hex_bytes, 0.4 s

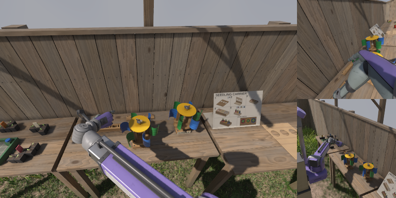R -260 553 534, -38 57 73, 88 -1 47, 65, tips 14 -10 122, 16 104 118, 7 36 87, -9 32 78, -18 32 70. Base. Camera 875, 0 63 78, 100 0 0

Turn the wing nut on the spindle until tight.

done
